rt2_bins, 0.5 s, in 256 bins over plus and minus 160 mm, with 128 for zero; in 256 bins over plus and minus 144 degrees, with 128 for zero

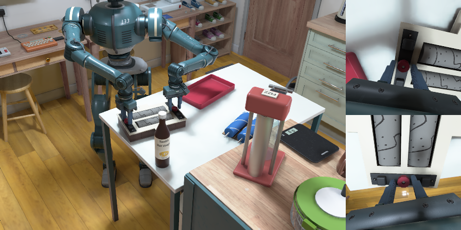R 510 89 71, 0 0 -100, 76 65 0, 39. L 401 316 72, 0 -1 -100, 40 -92 0, 39. Base. Camera 1941 279 1099, -82 2 -57, 1 100 2

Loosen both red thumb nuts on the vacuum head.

0 128 128 128 128 128 71 165 128 128 128 128 128 71 164 128 128 128
